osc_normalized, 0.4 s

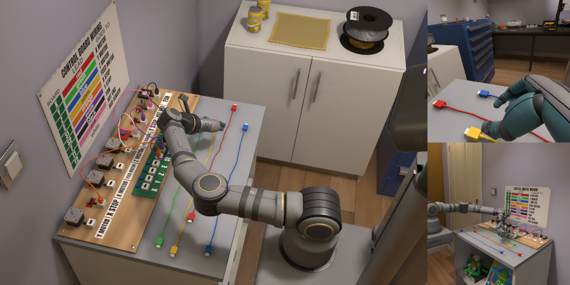R 404 -388 930, -1 -73 -68, -100 5 -4, 15, tips 12 20 105, 13 59 105, 5 36 62. Base. Camera 161 612 1960, 16 -66 -74, -97 -24 0

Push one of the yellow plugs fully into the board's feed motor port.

[0.021, -0.041, -0.105, -0.020, 0.019, 0.018, 0.64, 0.000, 0.000, 0.000, 0.000, 0.000, 0.000, 0.000, 0.000, 0.000, 0.000, 0.000, 0.000]
